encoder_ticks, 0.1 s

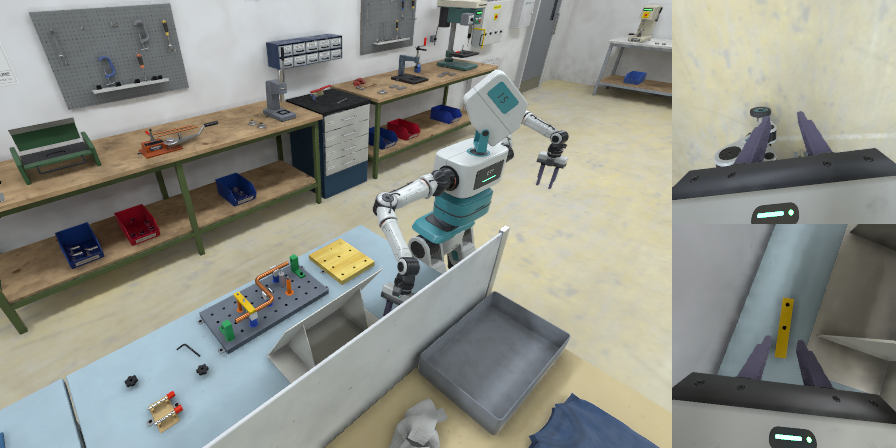R joints 62 94 -78 72 -101 64 58, 337 -764 51, 9 -33 -94, -96 -27 0, 48. L joints 51 132 -52 132 113 -78 106, 202 469 183, 0 0 -100, 98 17 0, 50. Torso joints 359. Base. Camera 967 -1471 1147, -67 49 -56, 60 80 -2
2754,3114,1161,2869,904,2777,2710,48,2627,3550,1451,3549,3334,1161,3253,50,359,0,0,2048

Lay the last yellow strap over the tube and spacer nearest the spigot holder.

2749,3108,1157,2859,906,2768,2708,48,2627,3550,1451,3549,3334,1161,3254,50,359,0,0,2048
